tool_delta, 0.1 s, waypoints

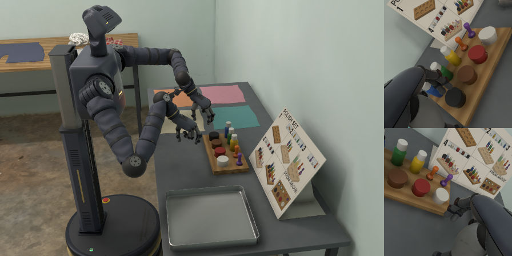R -28 923 1479, 0 100 0, 99 0 -16, 60, tips 15 9 124, 23 84 126, 6 84 126, -10 40 66, -21 39 60. L 37 936 1682, 1 100 0, -90 1 43, 60, tips 15 -9 125, 24 -84 126, 6 -84 126, -10 -40 66, -22 -39 60. Base. Camera 1070, -1 50 86, 100 1 0

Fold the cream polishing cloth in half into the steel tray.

R562482512500500502499t500500500i500500500m500500500r500500501l501500500 L446538505500500498501t500500500i500500500m500500500r500500500l500500500 B500500500
